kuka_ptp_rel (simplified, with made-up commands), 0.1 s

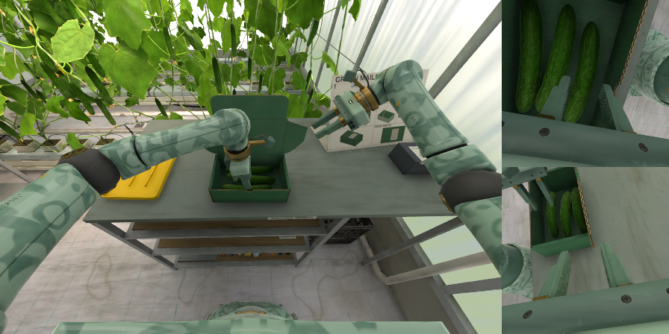R joints 69 36 -36 70 135 -115 -25, 584 -210 198, 1 72 -69, 100 -2 0, 40. L joints 78 18 -78 93 107 -105 15, 477 10 81, 1 -17 -99, -100 1 -2, 40. Torso joints 319. Base. Head 0 49. Camera 152 0 513, 66 0 -75, 0 -100 0

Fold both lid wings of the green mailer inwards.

R: PTP_REL {A1 0.02, A2 -0.03, A3 -0.04, A4 0.09, A5 -0.05, A6 0.04, A7 0.09}
L: PTP_REL {A1 1.03, A2 2.69, A3 1.45, A4 1.76, A5 2.16, A6 -0.26, A7 -0.80}
